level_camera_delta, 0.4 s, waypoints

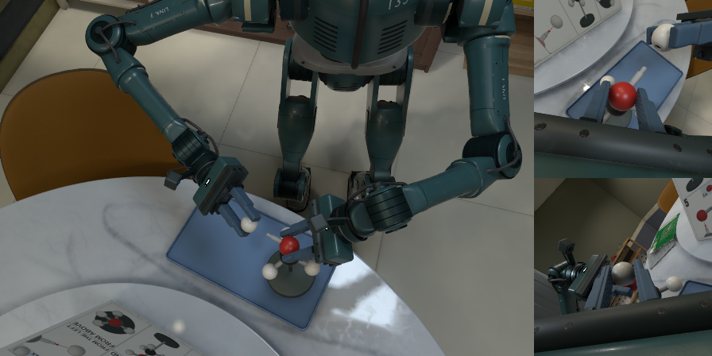R -80 732 286, 57 -7 -82, -57 68 -46, 29. L -7 771 255, -74 67 -5, -6 1 100, 36. Base. Camera 967, -5 89 46, 100 6 0

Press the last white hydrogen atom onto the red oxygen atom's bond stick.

R497506480497503487471 L500500500500500500465 B500500500
